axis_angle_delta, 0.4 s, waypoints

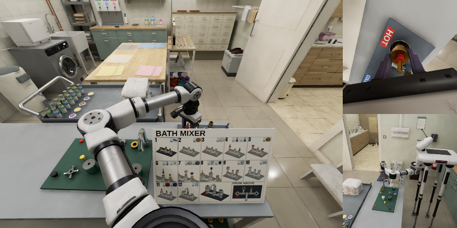R 722 -86 946, -1 0 -100, 75 67 0, 39. Base. Camera 254 -1 1461, 75 0 -66, 0 -100 0

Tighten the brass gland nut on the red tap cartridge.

position: 0.0 0.1 0.0; rotation: -0.30 -0.05 -0.95 0.8; gripper: 5.4
base: 0.0 0.0 0.0
